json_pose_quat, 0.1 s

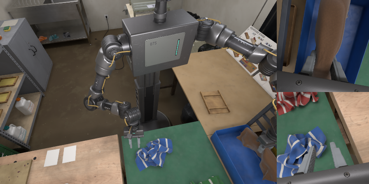R 427 -270 990, 47 -12 -88, -24 -97 0, 34. L 675 374 1039, 20 5 -98, -12 -99 -7, 31. Base. Camera 737 -310 1864, -61 16 -77, 29 95 -4
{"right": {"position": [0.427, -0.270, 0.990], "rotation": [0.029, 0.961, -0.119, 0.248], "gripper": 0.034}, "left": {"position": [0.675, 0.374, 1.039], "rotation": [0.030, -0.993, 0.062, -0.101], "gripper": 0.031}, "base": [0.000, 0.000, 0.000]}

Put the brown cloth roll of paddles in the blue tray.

{"right": {"position": [0.428, -0.270, 0.990]}, "left": {"position": [0.679, 0.386, 1.016], "rotation": [0.086, -0.988, 0.067, -0.106], "gripper": 0.026}}
